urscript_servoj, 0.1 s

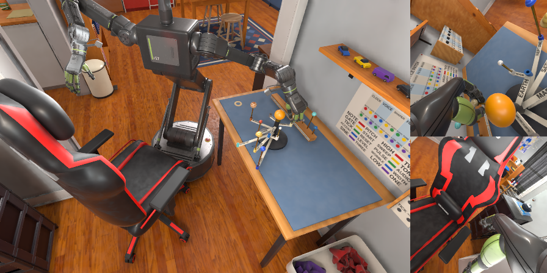R joints -1 120 8 136 83 -50 61, 379 -289 989, 0 0 -100, 100 0 0, 96, tips 15 -12 123, 21 106 124, 4 106 125, -13 107 122, -28 104 102. L joints -48 49 72 106 45 -83 13, 186 694 866, -21 14 -97, -70 -71 5, 7, tips 14 -36 124, 24 -57 125, 6 -59 125, -10 -42 59, -21 -41 53. Torso joints 338. Base. Camera 1065 530 1604, -64 -21 -74, -30 95 -1
servoj([-0.0092, 2.0997, 0.1451, 2.3778, 1.4569, -0.8774, 1.0667]) # right
rq_move(0) # right
set_thumb([0.015, -0.012, 0.123]) # right
set_index([0.021, 0.106, 0.124]) # right
set_middle([0.004, 0.106, 0.125]) # right
set_ring([-0.013, 0.107, 0.122]) # right
set_little([-0.028, 0.104, 0.102]) # right
servoj([-0.8356, 0.8602, 1.2616, 1.8558, 0.7883, -1.4465, 0.2244]) # left
rq_move(235) # left
set_thumb([0.014, -0.036, 0.124]) # left
set_index([0.024, -0.057, 0.125]) # left
set_middle([0.006, -0.059, 0.125]) # left
set_ring([-0.010, -0.042, 0.059]) # left
set_little([-0.021, -0.041, 0.053]) # left
set_torso([0.338])
set_base([0.000, 0.000, 0.0000])

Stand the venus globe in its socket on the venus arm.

servoj([-0.8351, 0.8605, 1.2612, 1.8549, 0.7880, -1.4459, 0.2240]) # left
rq_move(172) # left
set_thumb([0.015, -0.026, 0.124]) # left
set_index([0.024, -0.071, 0.124]) # left
set_middle([0.006, -0.072, 0.124]) # left
set_ring([-0.010, -0.040, 0.063]) # left
set_little([-0.020, -0.039, 0.056]) # left
set_base([0.000, 0.000, 0.0005])
